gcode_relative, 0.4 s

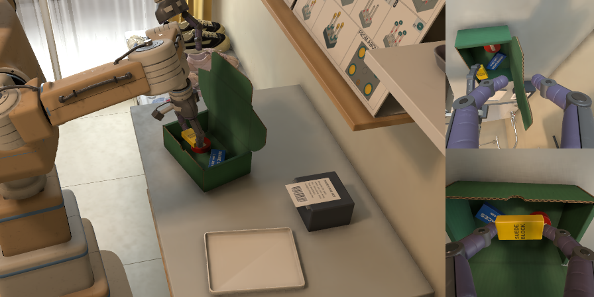R 448 -97 948, 20 4 -98, -20 98 0, 55, tips 0 -36 146, 0 36 146. L 505 83 1094, 31 -45 -84, 94 26 20, 30, tips 0 24 146, 0 -23 147. Base. Camera 92 -1188 1873, 29 71 -65, 93 -36 2

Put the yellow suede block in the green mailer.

T1 G91 G1 X0.1 Y0.3 Z-26.4 A0.0 B0.0 C0.0 S40.6
T2 G91 G1 X-0.3 Y0.1 Z0.1
